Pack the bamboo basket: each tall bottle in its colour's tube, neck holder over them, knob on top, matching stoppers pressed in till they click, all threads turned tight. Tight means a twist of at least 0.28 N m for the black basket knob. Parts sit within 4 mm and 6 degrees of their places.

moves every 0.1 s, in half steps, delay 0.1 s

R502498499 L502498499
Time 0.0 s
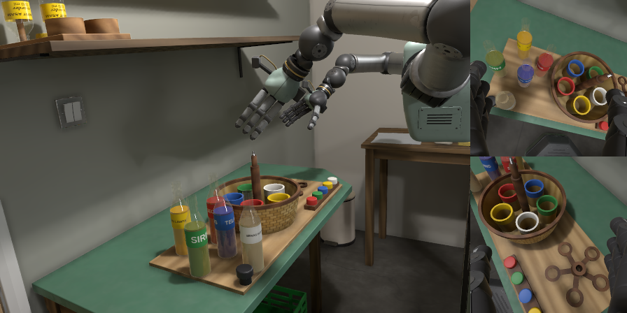C515 R553565595429561465452495588126t500425645i523574647m500574647r477574647e665522664 L511538486441571538537482591126t500576645i523426647m500426647r477426647e584495392

R502494499 L502494499
R503486501e500488500 L504486500e498488501
R503474501e500474500 L504474500e498474501
R503462501e498464501 L503462498e498462501
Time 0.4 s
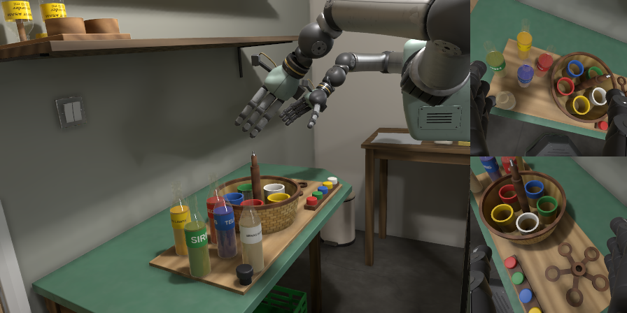C515 R553563595429561465452495588126t500425645i523574647m500574647r477574647e665521664 L511536486441571538537482591126t500576645i523426647m500426647r477426647e584494392

R503452498e497458499 L502452499e498454501
R503448498e497454499 L502448499e499450503
R502448499e497454499 L502450499e501450502
R503454501e498456501 L503454501e500456500
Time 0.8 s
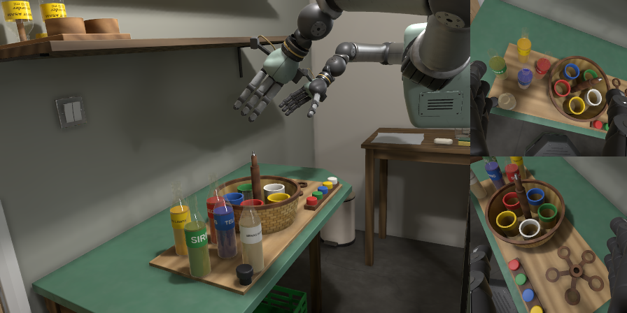C515 R553552594429561465452495587126t500425645i523574647m500574647r477574647e665512664 L511526486441571538537482591126t500576645i523426647m500426647r477426647e585484393

R503462501e498462501 L504460500e498462501
R502462499e498464501 L503460498e500462500
R502462499e498462501 L502462499e498462501
R502462499e500462500 L502462499e498462501
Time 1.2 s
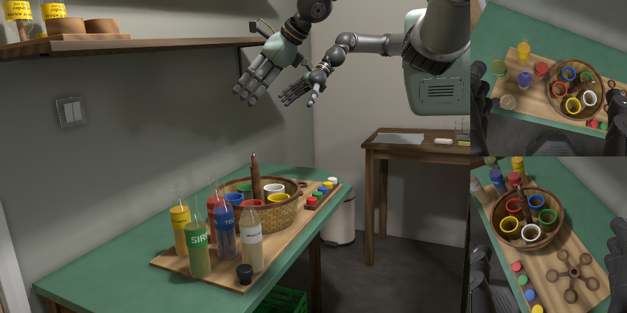C515 R553544595429561465452495587126t500425645i523574647m500574647r477574647e665504664 L511517486441571538537482591126t500576645i523426647m500426647r477426647e585476393

R503460501e500464500 L504460500e498462501
R503462501e500466500 L504462500e498462501
R503460501e498462501 L502460499e498460501
R502462499e498462501 L502460499e498460501
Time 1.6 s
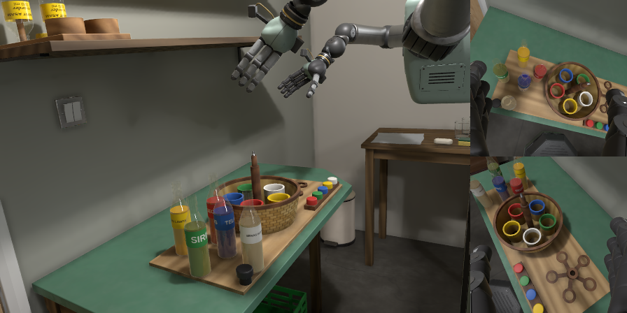C515 R553535595429561465452495587126t500425645i523574647m500574647r477574647e665495664 L511509486441571538537482591126t500576645i523426647m500426647r477426647e585467393

R503462498e498462501 L503462498e498462501
R503462498e498462501 L503462498e498462501
R503462501e500462500 L503462501e498462501
R503468501e500468500 L503468501e496466500
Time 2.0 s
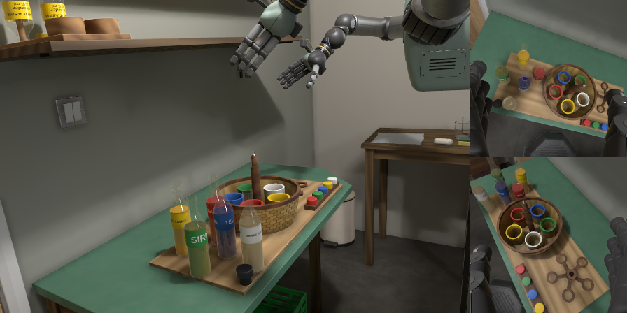C515 R553527594429561465452495587126t500425645i523574647m500574647r477574647e665487664 L511500486441571538537482591126t500576645i523426647m500426647r477426647e585459392

R503480501e500476500 L503482498e495478499
R502492499 L503492498
hold
hold
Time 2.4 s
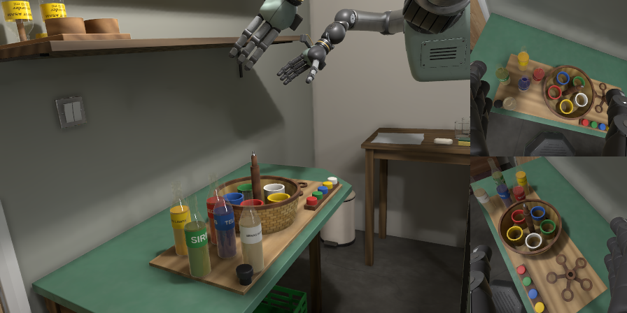C515 R553524595429561465452495588126t500425645i523574647m500574647r477574647e665482664 L511497486441571538538482591126t500576645i523426647m500426647r477426647e584454392

L502496499
hold
R504496500495506499500 L504498500505494497500t500497500i500503500m500503500r500503500
R503498501481518490500 L504498500517480490500t500494500i500506500m500506500r500506500
R502498499461534481500 L503498498530462480500t500491500i500509500m500509500r500509500
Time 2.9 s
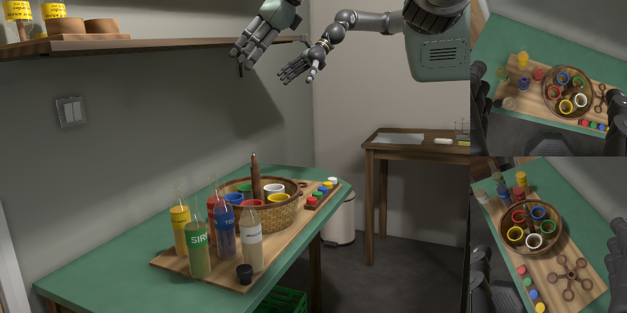C515 R553524595429561465453497588126t500425645i523574647m500574647r477574647e665482664 L511497486441571538536481591126t500575645i523427647m500427647r477427647e584454392

R502498499441550469500 L502498499547442469500t500490500i500510500m500510500r500510500
R502500499429560465500 L502498499557430463500t500490500i500510500m500510500r500510500
R503498501425566462500 L503498498560426461500t500492500i500510500m500510500r500510500
R504496500424566461500 L503498498560426461500t500494500i500511500m500511500r500511500
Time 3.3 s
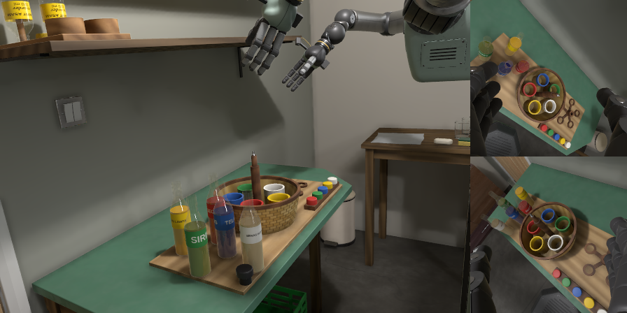C515 R553524595429561464489540591126t500425645i523574647m500574647r477574647e665483664 L511497486441571538492448585107t500564645i523439647m500439647r477439647e583455392

R503498498424566461500 L503498498560426461500t500494500i500511500m500511500r500511500
R502500499424566461500 L503498498560424461500t500493500i500510500m500510500r500510500
R503498501425568462500e498496501 L502498499562424460500t500492499i500504500m500504500r500504500
R503498501425568462500 L503498501562426460500t500492499i500503500m500503500r500503500
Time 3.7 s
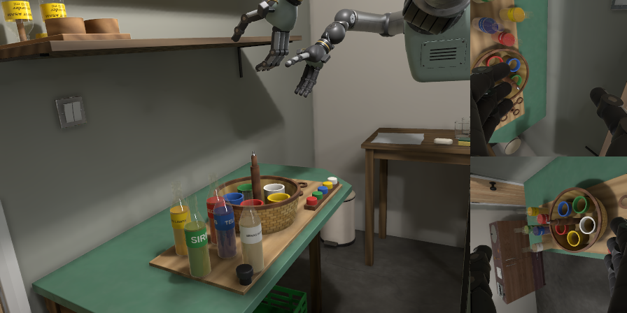C515 R553524594429561464543577546126t500425645i523574647m500574647r477574647e665483664 L511497486441572538437430534087t500556646i523452647m500452647r477452647e583456392

R502496499422566462500 L503498498562426460500t500500499
R502498499421566460500 L503498498562424460500t500491501i500508500m500508500r500508500
R503498501425566462500 L504498500560424461500t500499500i500501500m500501500r500501500
R503498501425566462500 L504498500560424461500t500496500
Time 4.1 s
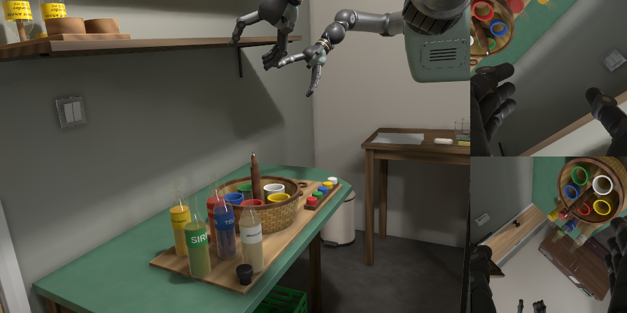C515 R553524595429561464570565472126t500425645i523574647m500574647r477574647e665483664 L511497486441571538419454463077t500551645i523456647m500456647r477456647e581459392

R504500500424566461500 L503500498560424461500
R503498498424566461500 L502498499562426460500
R502498499422568462500e497496499 L502498499562424460500
R502498499422568462500 L503498498562424460500
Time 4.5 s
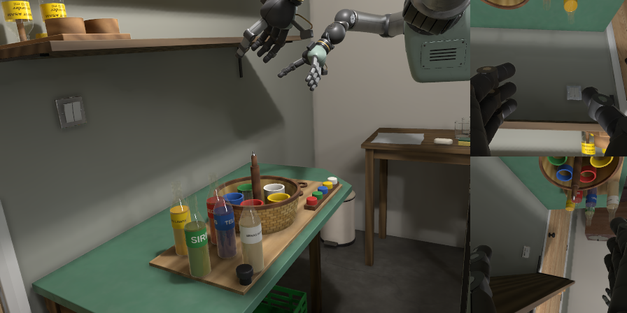C515 R553524595429561464553513416126t500425645i523574647m500574647r477574647e665484664 L511497486441571538449504414074t500548645i523456647m500456647r477456647e581460392

R503498501424566461500 L503498498560426461500
R504500500424566461500 L503498498560426461500
R502498499422568462500 L503498498562424460500
R502498499422566462500 L504498500563424461500
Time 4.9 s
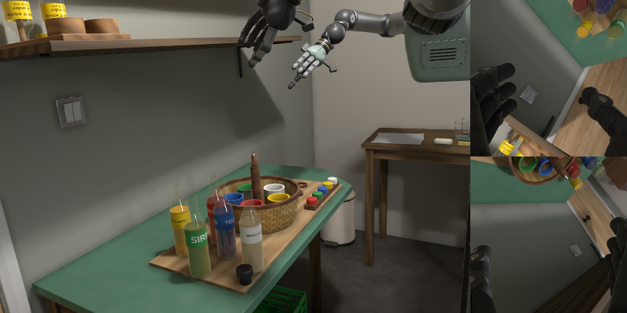C515 R553524595429561465502452412126t500425645i523574647m500574647r477574647e665484664 L511497486441572538509552415074t500547645i523455647m500455647r477455647e580460392

R503498501425564462500 L503500501560426461500
R504500500424566461500 L502500499557432463500
R504500500421568460500 L503498498548444470500
R502498499429562465500e497496499 L503498498530462480500
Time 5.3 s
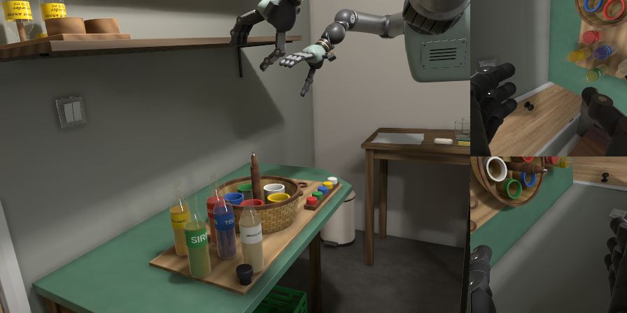C515 R553524595429561464451421463126t500425645i523574647m500574647r477574647e665485664 L511497486441572538562570465074t500547645i523455647m500455647r477455647e579462392

R502498499445550472500 L503500498515480489500
R503498501463532480500
R504498500481516490500
hold
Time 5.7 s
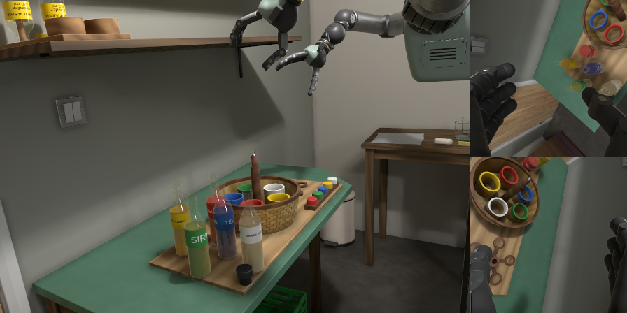C515 R553524595429561465431430518126t500425645i523574647m500574647r477574647e665485664 L511497486441572538573567487074t500547645i523455647m500455647r477455647e579462392

hold
hold
hold
L503496498
R504498500 L506496499
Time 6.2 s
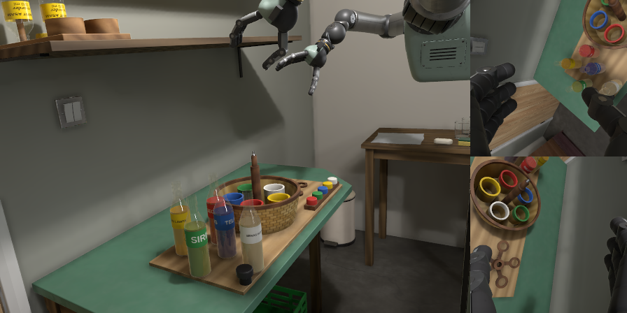C515 R553524595429561465430431522126t500425645i523574647m500574647r477574647e665485664 L511497486441572538573567487074t500547645i523455647m500455647r477455647e579462392

hold
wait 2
Ri500501500r500501500
Ri500508497r500508497
Ri500514493r500514493
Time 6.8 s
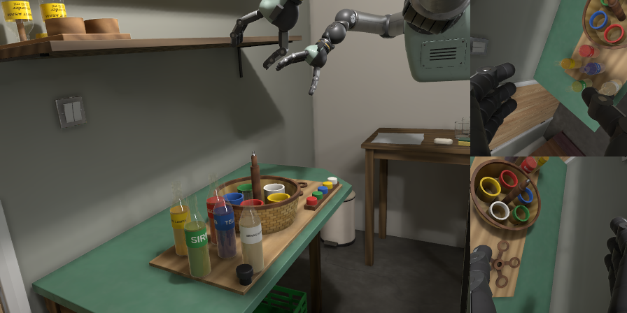C515 R553524595429561465431431521126t500425645i523574647m500574647r477574647e665485664 L511497486441572538573567487074t500547645i523455647m500455647r477455647e579462392

Ri500519489r500519489 L503498498
Ri500515491r500515491
Ri500513491r500513491
Ri500510492r500510492
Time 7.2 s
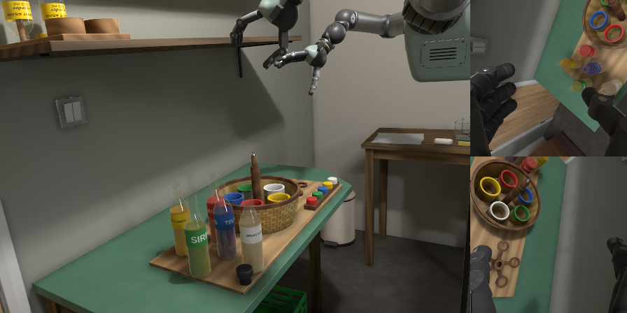C515 R553524595429561465430431521126t500425645i523592637m500574647r477592637e665485664 L511497486441571538573567487074t500547645i523455647m500455647r477455647e579462392

hold
hold
R501514502498500497500t500503500m500498500 L502518492503500498500e506520494
R499530505495502496500t500506500m500494500 L501536486505498497500e521520488
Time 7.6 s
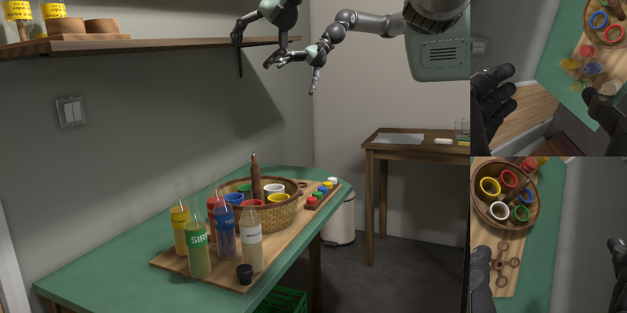C515 R553524595429561465430431521126t500424645i523602630m500574647r477602630e665485664 L511497486441572538573567487074t500547645i523455647m500455647r477455647e579462392

R497536506494502494500t500509500m500491500 L500542484507498496500
R495548512492502491500t500510500m500490500 L501556478510496490500e561468486
R492572518488504486500t500510500m500490500 L499580470518494483500e570458490
R490592522484506484500t500508500m500490500 L497596463523492480500
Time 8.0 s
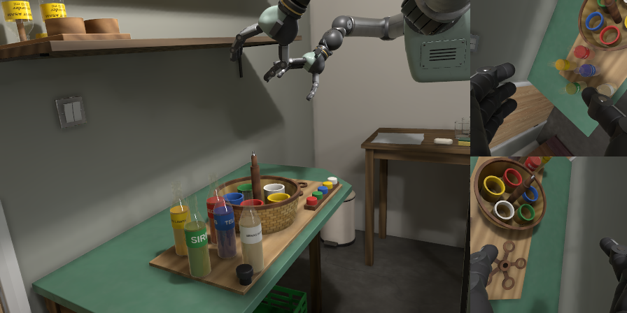C515 R552532596432563463427436525113t500433645i523602629m500564647r477602629e664488664 L511507483444572541576564492074t500547645i523455647m500455647r477455647e587462389

R488600523483506482500t500506499m500489499 L496598461524490482500
R486606524484506479500t500506499m500489499 L495606459524490482500
R486604524484506479500t500506500m500489500e471532494 L495606459525490479500
R488606523482506480500t500507500m500490500e470534492 L498606460525490479500
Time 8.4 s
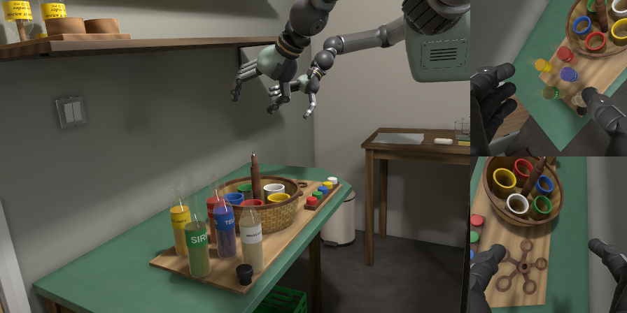C515 R549554602439567457421450536091t500442645i523602629m500551646r477602629e661495663 L509528475451572550585552507074t500547645i523455647m500455647r477455647e597458388

R488604523483506482500t500508500m500489500e464534490 L499604462523492480500
R489606525483506482500t500509500m500495500 L500606461525492479500
R486604524485506481500t500509499m500495500 L499604462525490479500
R486604524485506481500t500509499 L497606463523490480500
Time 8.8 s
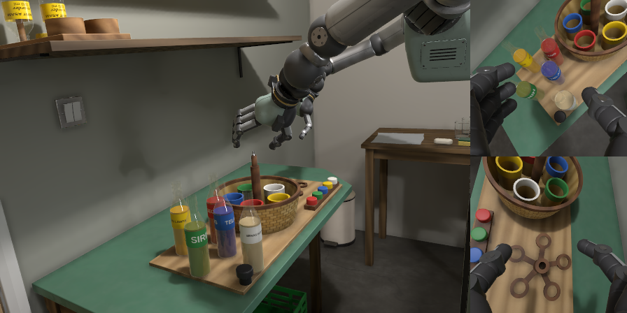C515 R546577607447569450416468544072t500450645i523602629m500539646r477602629e654503661 L508551467459569560591535521074t500547645i523455647m500455647r477455647e593463387

R486606524482506480500t500509500m500498500 L498606464523490480500
R488604523482506480500t500506500i500498501m500487498r500499501 L499606466523490480500
R488598523485506481500t500501500i500501500m500499500r500501500 L498604469523490480500
R490590522486506483500t500502500m500502500e436538461 L501600469521492481500
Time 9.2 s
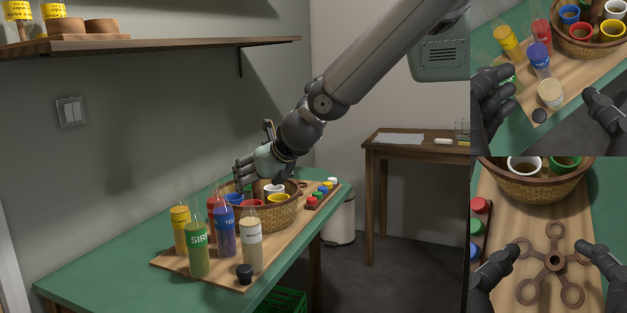C515 R543600612455569443415487551058t500459645i523602630m500535646r477602629e642513655 L507575459465563569593516533074t500547645i523455647m500455647r477455647e583473389

R492574518490504487500t500502500m500506501 L502586476517494486500
R495548515495502491500 L504560484509496492500
R501520506498502497500 L503526494503498498500
R504502502
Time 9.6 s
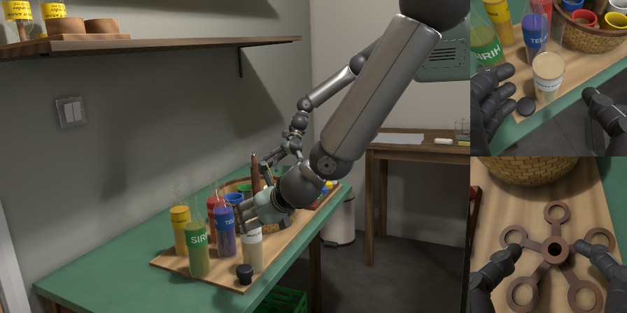C515 R541617615461568438415500553058t500461645i523603629m500536646r477602630e631520648 L507593454469558576593501537074t500547645i523455647m500455647r477455647e574486392

hold
hold
L501498502
R500498500
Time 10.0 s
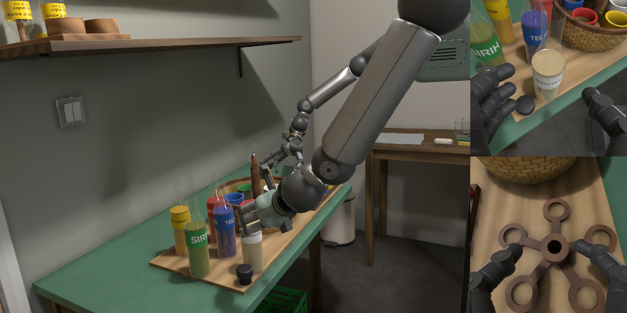C515 R541617615460568438416500554058t500461645i523603629m500537647r477602630e631521647 L507594454469557576593501538074t500547645i523455647m500455647r477455647e573486393

R498498501 L499500503
L499498503
hold
hold
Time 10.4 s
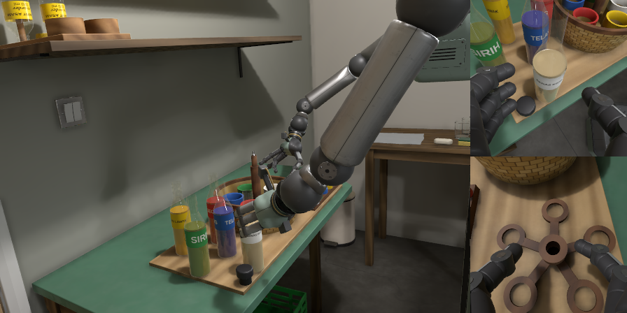C515 R540617615461568438416500554058t500461645i523603629m500537647r477602630e630521647 L506594454469557576593501538074t500547645i523455647m500455647r477455647e573487393

hold
L497508518t500498500i500503500m500503500r500503500
L490520536500498500500t500496500i500505500m500505500r500505500
L485530550t500496500
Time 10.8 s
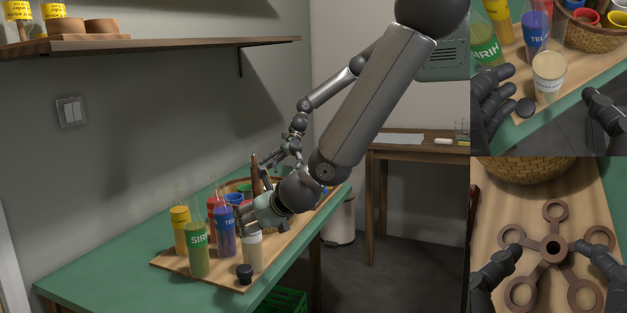C515 R541617615461568438416500554058t500461645i523603629m500537647r477602630e630521647 L506595457469557576593501538072t500547645i523457647m500457647r477457647e573488393

L482534557t500496500i500505500m500505500r500505500
L484526548t500495500i500505500m500505500r500505500
L491516533500500500500i500505500m500505500r500505500
L497508515t500495500i500505500m500505500r500505500
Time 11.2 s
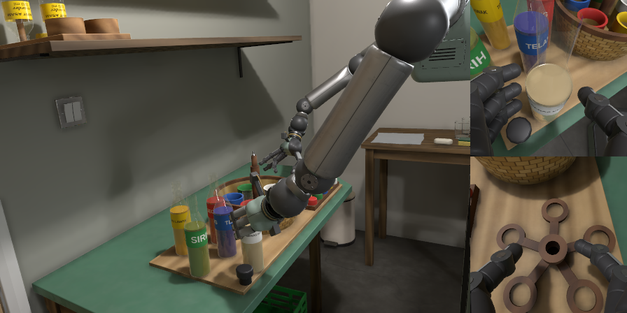C515 R540617615461568438416500554058t500461645i523603629m500537647r477602630e630521647 L501602467468557576592500538062t500542645i523463647m500463647r477463647e567495397

Lt500495500i500505500m500505500r500505500
L503498501t500495500i500505500m500505500r500505500
Lt500495500i500505500m500501500r500505500
Lt500495500i500505500m500499500r500505500
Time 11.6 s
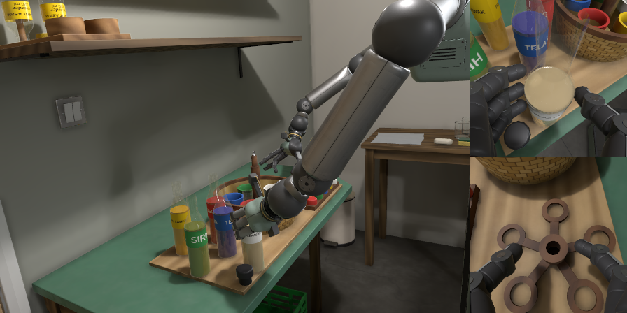C515 R540617615461568438416500554058t500461645i523603629m500537647r477602630e631521647 L501603468468557576592500538052t500537645i523468647m500467647r477468647e566497398

Lt500500499i500506500r500506500
Lt500501500i500506500r500501500
Li500506500
Lt500486497i500505498m500507498r500507498
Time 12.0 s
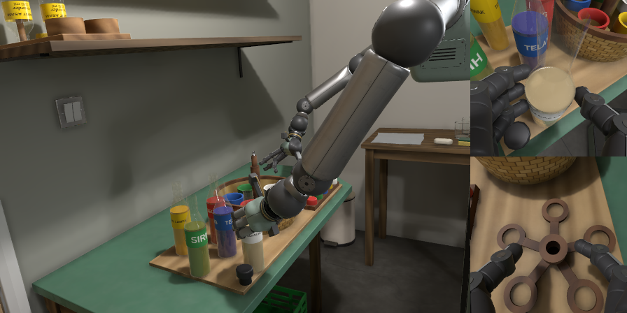C515 R540617615461568438416500554058t500461645i523603629m500537647r477602630e631521647 L501603468468557576592500538054t500537645i523473647m500466647r477471647e566497398

Lt500472492i500511496m500514497r500514496
Lt500464487i500516495m500518496r500519495
Li500517495r500518495
Li500519494m500519495r500520494
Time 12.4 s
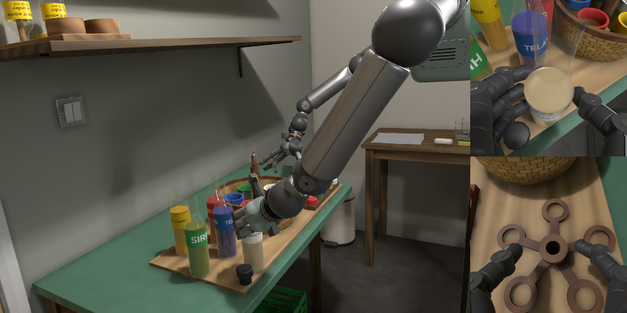C515 R540617615461568438416500554058t500461645i523603629m500537647r477602630e631521647 L501603468468557576592500538047t500533644i523474647m500468646r477472646e566497398

Lt500467488m500519496
hold
hold
hold
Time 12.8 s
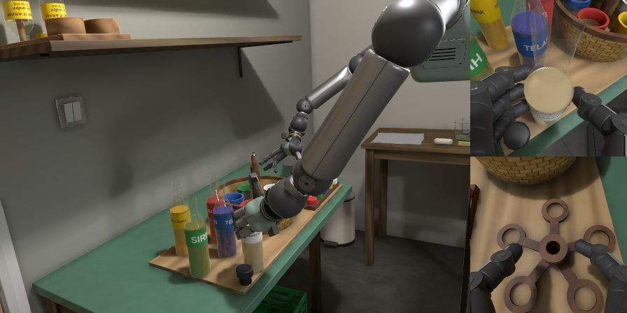C515 R540617615461568438416500554058t500461645i523603629m500537647r477602630e631521647 L501603468468557576592500538047t500533644i523474647m500468646r477472646e566497398

hold
L504496500
L506496499
hold
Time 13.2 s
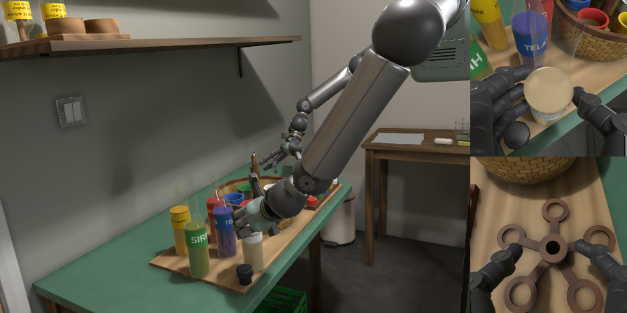C515 R540617615461568438416500554058t500461645i523603629m500537647r477602630e631521647 L501603468468557575592500538047t500533644i523474647m500468646r477472646e566497398

hold
hold
L503492501
L502482503
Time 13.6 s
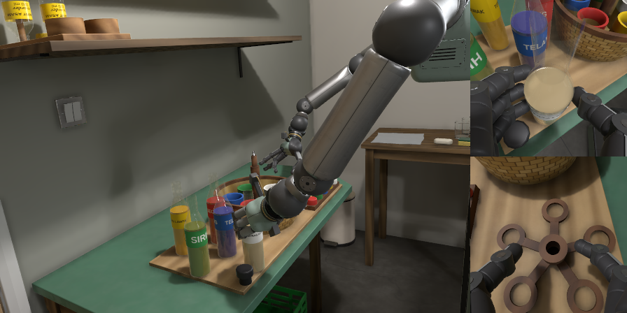C515 R540617615461568438416500554058t500461645i523603629m500537647r477602630e631521647 L502603468468557575592500538047t500533644i523474647m500468646r477472646e567496398

L508464514
L517450529500498500500
L527434542500496500500
L531426554500496500500
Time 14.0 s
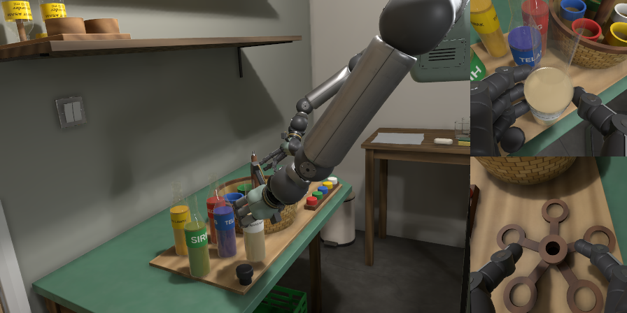C515 R540617615461568438416500554058t500461645i523603629m500537647r477602630e631521647 L504595472468558575592500540047t500533644i523474647m500468646r477472646e569492396

L535422565500496500500
L538424573500494500500
L540426581500492500500
L539436584500492500500
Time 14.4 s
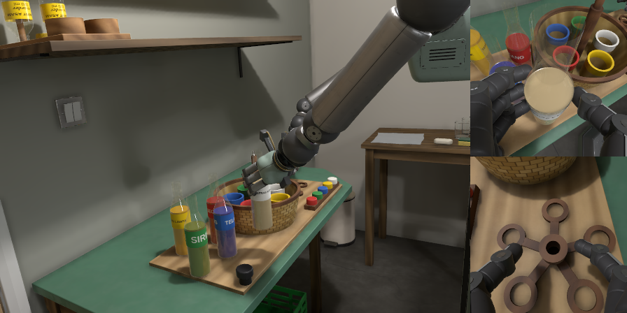C515 R540617615461568438416500554058t500461645i523603629m500537647r477602630e631521647 L511579486464558573590501544047t500533644i523474647m500468646r477473646e573485393

L540450593500490500500
L539464600500490500500
L537480604502490499500
L534492607502488499500e440560544
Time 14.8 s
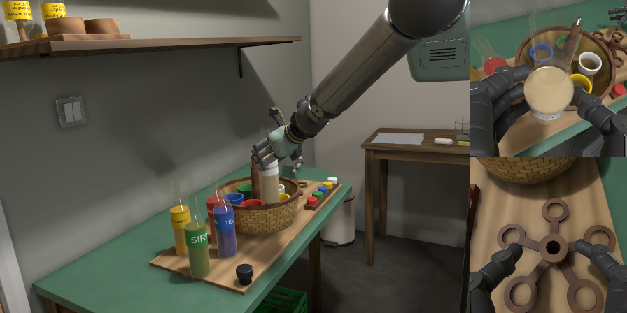C515 R540617616461568438416500554058t500461645i523603629m500537647r477602630e630521647 L519570507459558570587501550047t500533644i523474647m500468647r477473646e571486394

L532502608500490500500
L527504607498490501500
L525510608500492500500
L520510606500492500500
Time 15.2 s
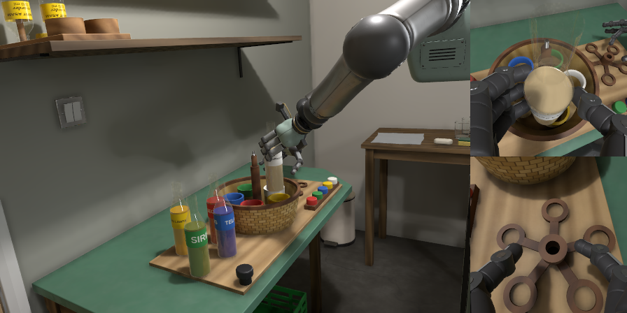C515 R540617616461568438416500554058t500461645i523603629m500537647r477602630e630521647 L524571530454559566582501557047t500533644i523474647m500468647r477473646e557501406

L512510601500494500500
L509512596500496500500
L504514579500496500500e467544583
L503512561e476530567
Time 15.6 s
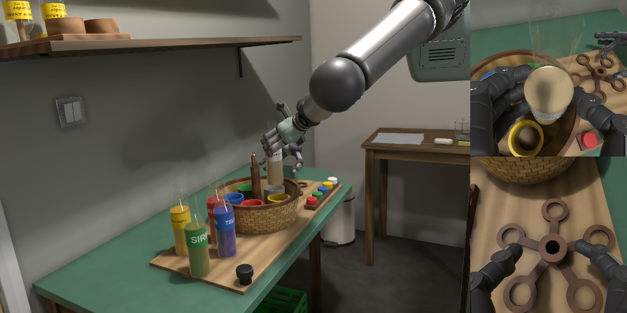C515 R540617616461568438416500554058t500461645i523603629m500537647r477602630e631521647 L526575552451559564580501560047t500533644i523474647m500468647r477473646e547516425

L502506531e489516537
Le496504514
hold
hold
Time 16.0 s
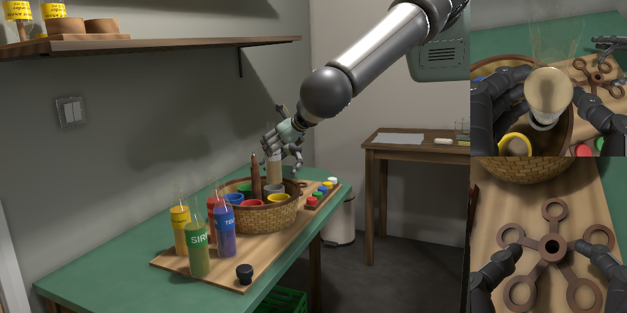C515 R540617616460568438416500554058t500461645i523603629m500537647r477602630e631521648 L526576559451559564579501561047t500533644i523474647m500468647r477473646e544521434

hold
Lm500520495r500518495
L502498499
hold
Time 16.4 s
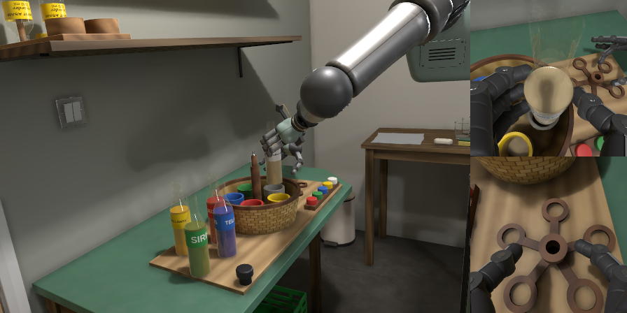C515 R540617616461568438416500554058t500461645i523603629m500537647r477602630e631521647 L526576558451559564580501561047t500533644i523474647m500468647r477473646e544520434

L502498496500498500500
hold
hold
hold
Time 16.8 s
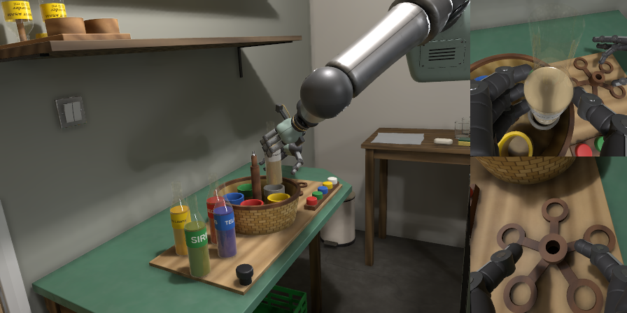C515 R540617616461568438416500554058t500461645i523603629m500537647r477602630e631521647 L526577558450559563579501561047t500533644i523474647m500468647r477473646e544521434

L501506502497500502500
L501516502495500503500
L503522501
L502528499
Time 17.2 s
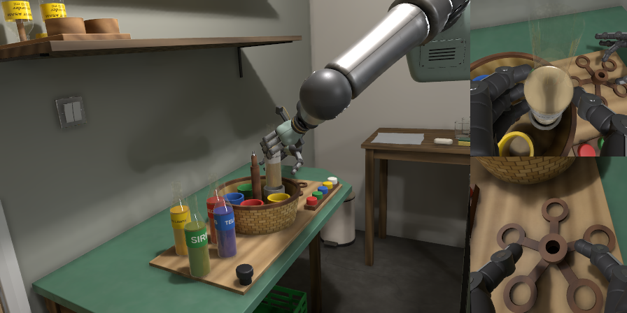C515 R540617616461568438416500554058t500461645i523603629m500537647r477602630e631521647 L526579559450560562579503561047t500533644i523474647m500468647r477473646e544522435

L501548497
L502568496e509526516
L502572496e507526519
L503562498e508524518
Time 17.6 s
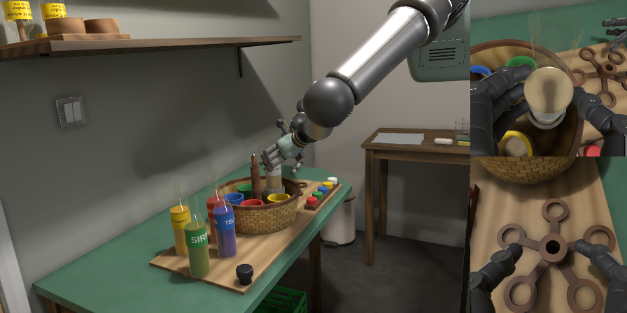C515 R541617616461568438416500554058t500461645i523603629m500537647r477602630e631521647 L525592558450560562579503561047t500533644i523474647m500468647r477473646e546526437

L503544498
L502526496
L502512496
hold
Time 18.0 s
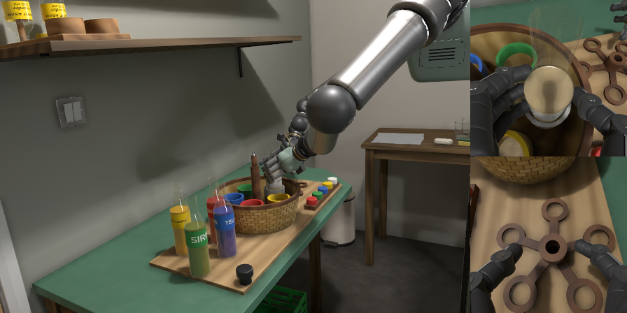C515 R540617616461568438416500554058t500461645i523603629m500537647r477602630e631521647 L525601558450560562579503561047t500533644i523474646m500468647r477473646e547530440

hold
L502500499t500483496i500510498m500510498r500509498
Lt500501500i500501500m500501500r500501500
Li500499500m500499500r500499500
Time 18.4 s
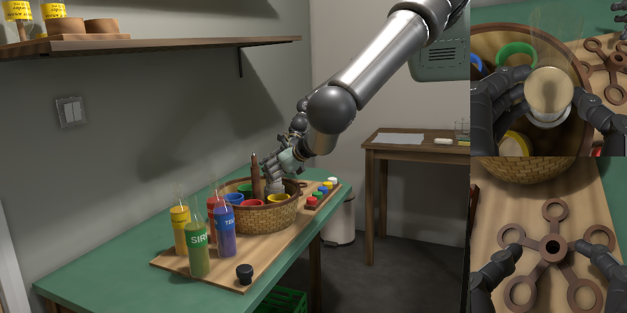C515 R541617616461568438416500554058t500461645i523603629m500537647r477602630e631521647 L525601559450560562579503561048t500533644i523474647m500468647r477472646e548531440

hold
Lt500499500i500499500m500499500r500499500
Lt500500499i500499500m500499500r500499500
Lt500504500i500495500m500495500r500495500
